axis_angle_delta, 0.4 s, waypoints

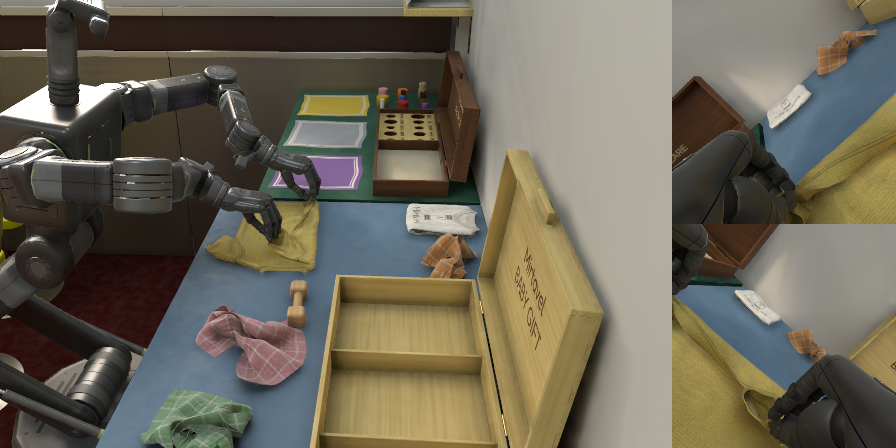R 502 -52 848, 36 0 -93, 92 12 36, 0, tips 14 41 124, 22 52 126, 4 51 125, -13 47 122, -28 49 109. L 563 166 835, 36 0 -93, -92 13 -36, 0, tips 16 -45 122, 18 -58 126, 4 -52 124, -12 -49 122, -28 -51 110. Base. Camera 767 -1340 1561, -8 88 -47, 100 8 -1

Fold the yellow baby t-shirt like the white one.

right position: -0.8 -0.2 -1.9; rotation: 0.09 -1.00 -0.02 1.3; thumb: 0.5 3.3 -1.7; index: -0.3 -2.2 -1.0; middle: 0.1 -0.9 -0.5; ring: 0.0 0.0 0.0; little: 0.0 0.1 0.0
left position: -0.2 0.0 -0.7; rotation: 0.09 -1.00 -0.02 1.5; thumb: 0.3 -2.4 -1.2; index: 0.2 2.1 -0.9; middle: 0.1 0.4 -0.3; ring: 0.0 0.0 0.0; little: 0.0 0.0 0.0
base: 0.0 0.0 0.0
